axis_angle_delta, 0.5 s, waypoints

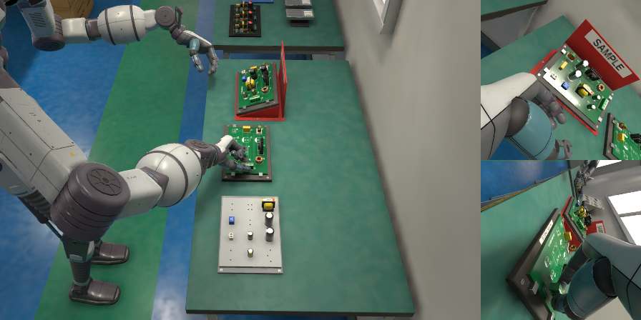R 658 -20 50, 71 7 -70, -3 100 8, 1, tips 21 43 153, 24 72 155, 9 56 79. L 492 427 101, 27 -87 -41, -78 -45 44, 30, tips 22 -33 153, 30 -83 154, 6 -83 154. Base. Camera 669 -1013 1122, -2 69 -73, 100 4 1

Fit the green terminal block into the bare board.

right position: 0.0 -0.1 -0.6; rotation: 0.95 0.03 -0.32 1.6; gripper: 0.0; thumb: 0.1 0.9 -0.2; index: 0.1 -0.9 -0.3; middle: 0.0 0.0 0.0
left position: 0.0 0.0 0.0; gripper: 3.0; thumb: 0.0 0.1 0.0; index: 0.0 0.0 0.0; middle: 0.0 0.0 0.0
base: 0.0 0.0 0.0
